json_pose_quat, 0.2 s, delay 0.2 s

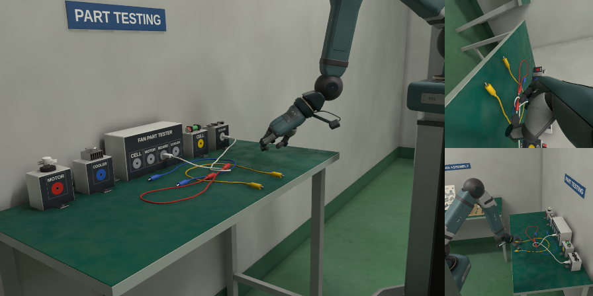R 414 -361 870, -5 -57 -82, 99 -12 2, 18, tips 17 24 106, 17 70 108, 6 43 74. Base. Camera 1274 355 1148, -66 -71 -24, -72 69 -3
{"arm": {"position": [0.414, -0.361, 0.870], "rotation": [0.208, 0.717, 0.629, -0.219], "gripper": 0.018, "thumb": [0.017, 0.024, 0.106], "index": [0.017, 0.070, 0.108], "middle": [0.006, 0.043, 0.074]}, "base": [0.000, 0.000, 0.000]}

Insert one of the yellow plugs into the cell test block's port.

{"arm": {"position": [0.432, -0.336, 0.842], "rotation": [0.163, 0.684, 0.674, -0.225]}}
